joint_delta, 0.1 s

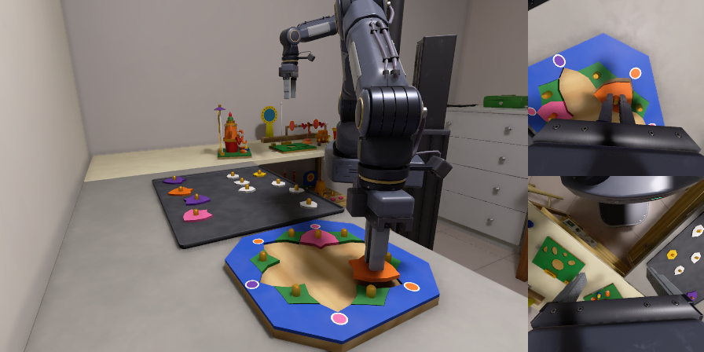R joints -30 10 4 107 -18 75 40, 342 -90 281, 0 0 -100, 0 100 0, 110. L joints 87 36 -13 70 12 55 -82, 22 733 49, 0 0 -100, -32 95 0, 11. Torso joints 510. Base. Camera 56 1183 304, 29 -92 -27, -95 -30 -2

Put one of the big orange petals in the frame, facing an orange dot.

L501502500500501498500489 B500500500
